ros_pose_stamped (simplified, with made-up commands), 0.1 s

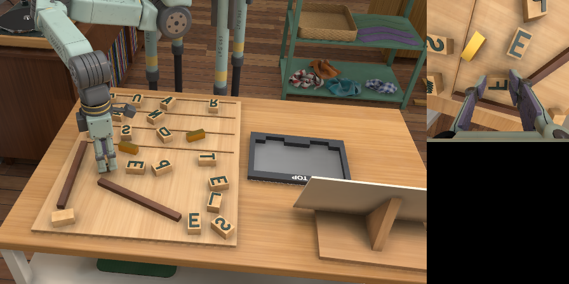R 735 46 42, 0 0 -100, 79 61 -1, 44. Base. Camera 1369 521 728, -73 -23 -64, -33 94 3
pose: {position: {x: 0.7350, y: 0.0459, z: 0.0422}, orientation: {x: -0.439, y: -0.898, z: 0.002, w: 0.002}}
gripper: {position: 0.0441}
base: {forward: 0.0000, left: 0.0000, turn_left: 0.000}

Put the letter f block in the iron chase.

pose: {position: {x: 0.7350, y: 0.0459, z: 0.0522}, orientation: {x: -0.439, y: -0.898, z: 0.002, w: 0.002}}
gripper: {position: 0.0383}
base: {forward: -0.0002, left: 0.0000, turn_left: 0.000}
